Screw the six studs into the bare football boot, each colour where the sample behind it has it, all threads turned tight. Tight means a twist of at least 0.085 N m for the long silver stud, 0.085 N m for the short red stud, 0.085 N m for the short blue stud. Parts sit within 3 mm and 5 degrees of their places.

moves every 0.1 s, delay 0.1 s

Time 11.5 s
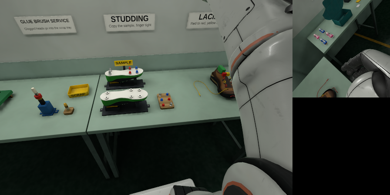C542 R587546375540551576564544437136t521485675i530648677m506649678r482650673l460647646e529538251

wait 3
Re500494498
Re500490496
R500501500e500488495
Re500487495
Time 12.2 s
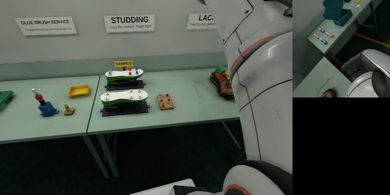C542 R587549375540551576564544437136t521485675i530648677m506649678r482650673l460647646e529538249

Re500485495
R500500499e500484495
Re500482495
Re500480495
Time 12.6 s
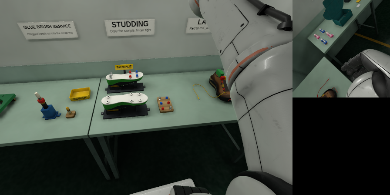C542 R587556375540551576564544437136t521485675i530648677m506649678r482650673l460647646e529538247

Re500479496
Re500480496
Re500480497
Re500480497
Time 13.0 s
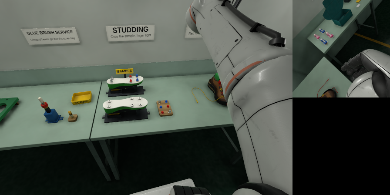C542 R587565375540551576564544437136t521485675i530648677m506649678r482650673l460647646e529538245

Re500480498
Re500480498
Re500482499
Re500484499
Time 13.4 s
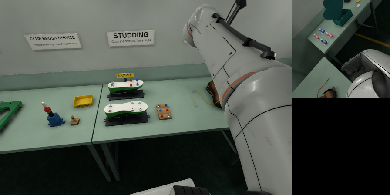C542 R587574375540551576564544437136t521485675i530648677m506649678r482650673l460647646e529539244

R500499500e500486499
Re500489500
Re500492500
hold
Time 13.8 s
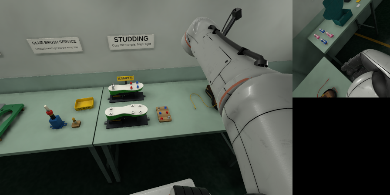C542 R587580375540551576564543437136t521485675i530648677m506649678r482650673l460647646e529539244

hold
hold
hold
hold
B501501500
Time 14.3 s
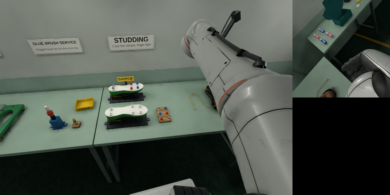C542 R587580375540551576564543437136t521485675i530648677m506649678r482650673l460647646e529540244

B509506500
B522515500
B533522500
B536524500
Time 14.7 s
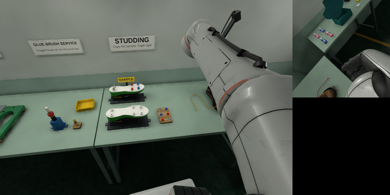C542 R587580375539551576564544437136t521485675i530649677m506649678r482650673l460647646e526540247

B529519500
B517511500
hold
hold
